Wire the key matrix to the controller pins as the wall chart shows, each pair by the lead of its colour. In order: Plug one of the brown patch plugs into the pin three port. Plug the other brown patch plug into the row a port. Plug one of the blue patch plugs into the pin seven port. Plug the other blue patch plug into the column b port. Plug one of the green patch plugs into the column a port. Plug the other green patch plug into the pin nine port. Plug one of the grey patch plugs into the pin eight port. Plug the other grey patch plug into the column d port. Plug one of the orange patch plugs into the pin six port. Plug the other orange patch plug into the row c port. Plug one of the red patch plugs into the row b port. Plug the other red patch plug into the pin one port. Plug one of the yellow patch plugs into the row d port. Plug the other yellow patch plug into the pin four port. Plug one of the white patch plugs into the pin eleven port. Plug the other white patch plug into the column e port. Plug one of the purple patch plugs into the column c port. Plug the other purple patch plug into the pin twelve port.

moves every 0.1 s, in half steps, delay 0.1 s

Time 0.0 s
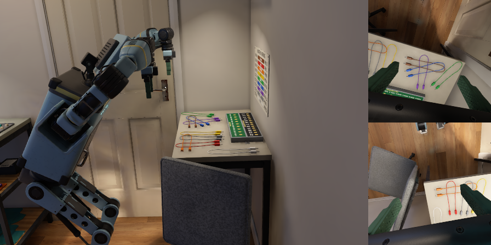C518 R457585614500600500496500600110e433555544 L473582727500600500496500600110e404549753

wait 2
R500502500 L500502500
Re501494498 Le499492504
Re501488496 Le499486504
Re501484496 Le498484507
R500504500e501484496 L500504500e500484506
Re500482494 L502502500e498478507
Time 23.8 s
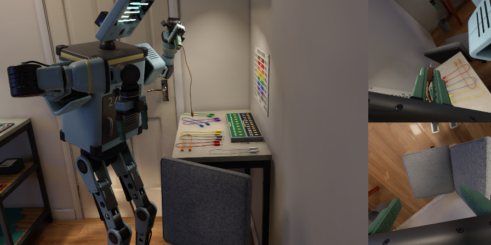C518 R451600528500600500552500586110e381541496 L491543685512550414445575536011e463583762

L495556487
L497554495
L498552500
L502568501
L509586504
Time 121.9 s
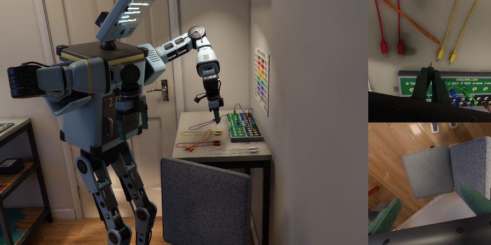C518 R451600528500600500552500586110e381542496 L539636657520597510514487598011e516533708

L614486500479492441500
L597508500480492447500
L572530500483494457500e516550506
L539544500489498474500e517546494
L513546501e515534484
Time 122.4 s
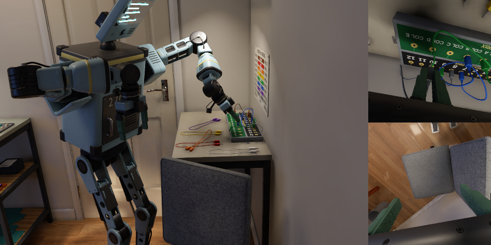C518 R451600528500600500552500585110e381542496 L564638657562578498504499600011e517540712

L500534502
hold
hold
hold
L500504498
L500510498
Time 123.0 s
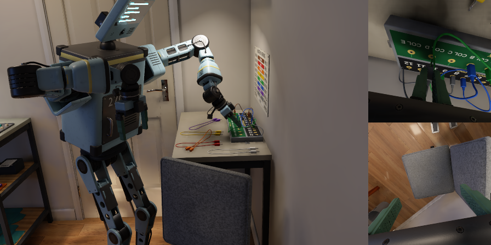C518 R451600528500600500552500586110e381542496 L564643657564577498504500600011e519544710

L500512500
L500512500
L500512500
L500510500
L500510500
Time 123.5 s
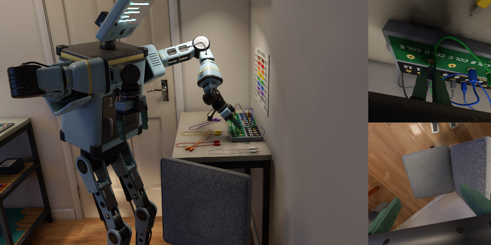C518 R451600528500600500552500586110e381542496 L564646657564577498504500600011e520546709

L500512500
hold
hold
hold
hold
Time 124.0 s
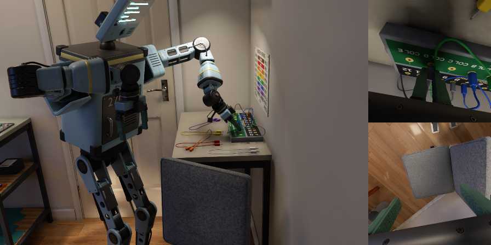C518 R451600528500600500552500586110e381542496 L564647657564577498504499600011e520548708

L500512500499500502500
L500520502
L500524502499500504500
L500532502
L500534502502500508500
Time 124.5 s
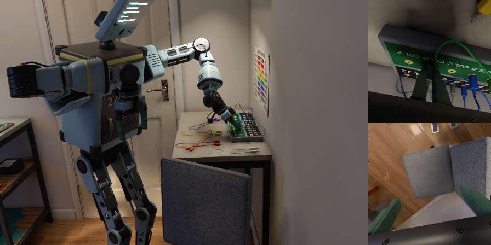C518 R451600528500600500552500586110e381542496 L564649657564577498504500600011e521549708

L500538502
L500538502500500508500
hold
L500530502500502508500
L500518502501502504500
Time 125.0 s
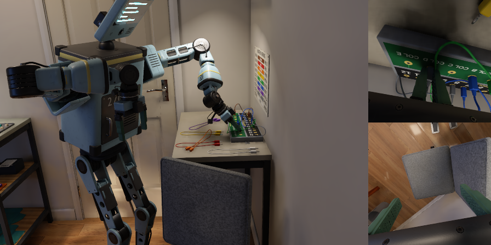C518 R451600528500600500552500586110e381542496 L564649657564577498503500600011e521549708

L500508502
L500500500500500502500
L500498500500500500500
hold
hold
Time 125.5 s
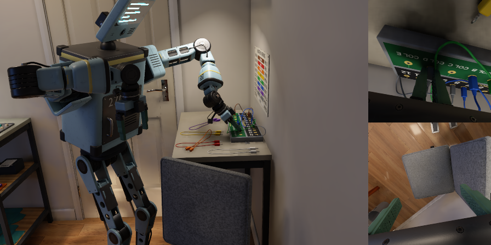C518 R452600528500600500552500585110e381542496 L564649657563577498504500600011e521549709

hold
L500500500
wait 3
L500500500500500500511
hold
hold
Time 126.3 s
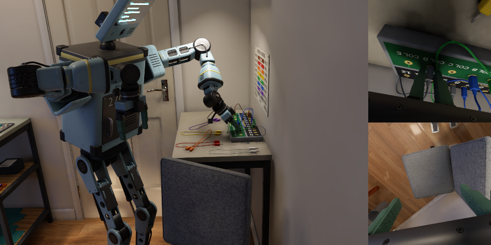C518 R451600528500600500552500586110e381542496 L565649657564577498504500600022e521549709

hold
L498502500
L490486502
L480466503
L465448499496498507500
L449436494488496517500
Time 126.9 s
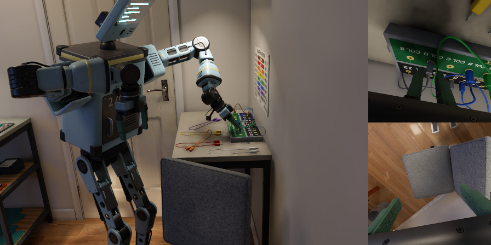C518 R452600528500600500552500586110e381542496 L561644657563578497504501600022e519547711

L437434487479490532500
L424440478472486544500
L420454469468484553500
L418470463470482559500
L419484459472480561500
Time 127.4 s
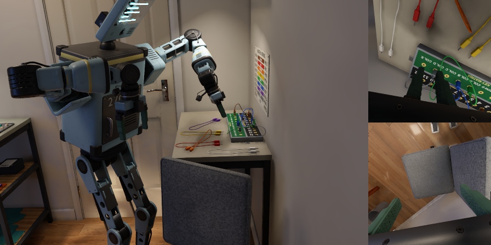C518 R451600528500600500552500586110e381542496 L542628651532593482487523596022e510537724

L418496455475478564500
L418512455480478567500
L421522456484480566500
L421536456488482565500
L423548458492482566500
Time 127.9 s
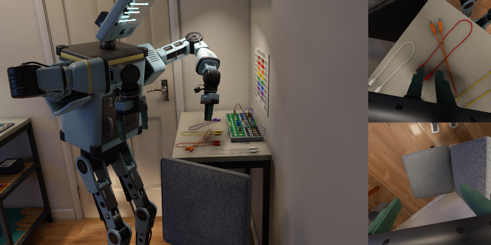C518 R451600528500600500552500585110e381542496 L520630639481591464454524585022e512541724

L430556460496486559500
L439560464498488550500
L453554471499492535500
L468544481499496521500e517532463
L483526490501498510500
